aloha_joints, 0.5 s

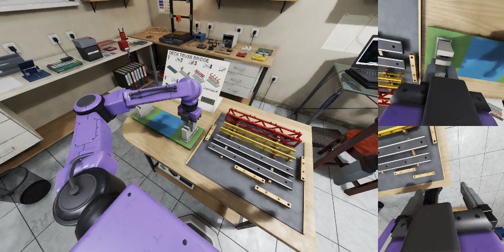R joints 164 55 41 115 93 113 -173, 398 -256 242, 0 0 -100, -1 -100 0, 94. L joints 94 63 93 112 -47 -116 -93, 469 258 84, 0 0 -100, 1 100 0, 27. Torso joints 632. Head 32 48. Camera 117 42 546, 57 35 -74, 53 -85 0
[1.642, 1.098, 1.618, 1.950, -0.820, -2.033, -1.617, 0.29, 2.865, 0.957, 0.717, 2.014, 1.615, 1.969, -3.012, 1.00, 0.632, 0.557, 0.836]

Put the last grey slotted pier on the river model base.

[1.622, 1.093, 1.606, 1.950, -0.854, -2.010, -1.627, 0.00, 2.866, 0.957, 0.717, 2.015, 1.615, 1.969, -3.012, 1.00, 0.632, 0.556, 0.836]
